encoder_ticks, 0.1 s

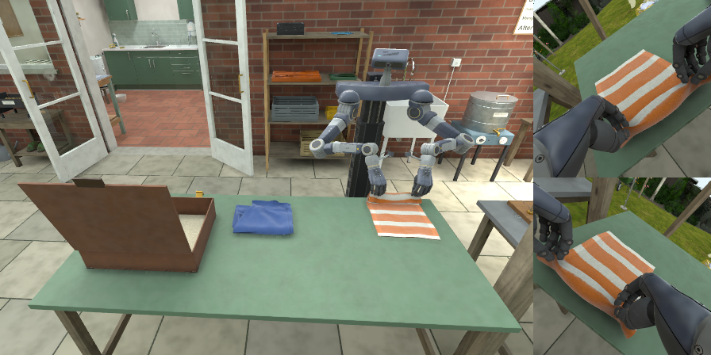R joints 40 56 -80 99 40 -74 47, 513 -84 867, -10 16 -98, 99 15 -8, 0, tips 16 41 123, 23 55 125, 4 54 124, -12 50 122, -28 52 110. L joints 43 65 -88 99 47 -67 51, 515 91 868, -10 -15 -98, -98 16 8, 0, tips 16 -42 123, 21 -58 125, 4 -56 124, -13 -52 121, -28 -54 109. Torso joints 549. Base. Camera 1811 -605 1744, -85 -5 -52, -5 100 -2
2509,2686,1135,3177,2509,1212,2588,0,16,41,123,23,55,125,4,54,124,-12,50,122,-28,52,110,2533,2783,1051,3174,2581,1282,2632,0,16,-42,123,21,-58,125,4,-56,124,-13,-52,121,-28,-54,109,549,0,0,2048

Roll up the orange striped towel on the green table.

2440,2732,1190,3055,2628,1171,2537,0,19,68,110,20,39,118,4,48,121,-12,50,122,-28,52,110,2468,2815,1099,3053,2713,1242,2562,0,18,-67,110,20,-41,119,5,-50,121,-13,-53,121,-28,-55,109,549,0,0,2048
